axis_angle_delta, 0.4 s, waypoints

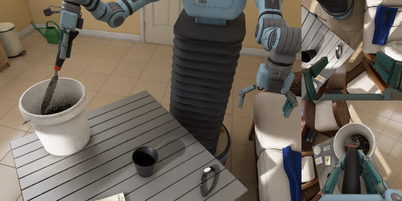R 513 -488 386, 41 -17 -89, -82 -49 -28, 30. L 552 212 309, 0 0 -100, 0 100 0, 120. Camera 1184 37 806, -74 -22 -63, -27 96 -1

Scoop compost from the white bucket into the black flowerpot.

right position: -0.3 -0.9 1.9; rotation: 0.80 -0.37 -0.47 7.5; gripper: 0.1
left position: 0.0 0.0 0.0
